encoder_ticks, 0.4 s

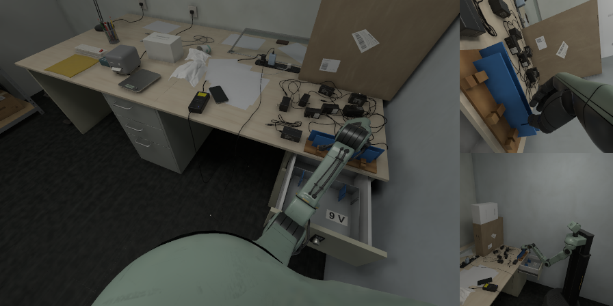R joints 60 33 92 -5 -65 -37, 430 -669 277, -16 -59 -79, 82 -52 22, 16, tips 19 38 148, 31 73 150, 8 74 150, -13 48 80. Torso joints 462. Base. Head -18 52. Camera 102 -24 858, 59 -19 -79, -31 -95 0
2733,2421,3095,1994,1312,1630,16,19,38,148,31,73,150,8,74,150,-13,48,80,462,0,0,2048,1843,2638

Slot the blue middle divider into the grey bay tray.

2735,2416,3080,1997,1333,1629,16,20,38,148,31,73,150,8,74,150,-13,48,79,462,0,0,2048,1843,2638
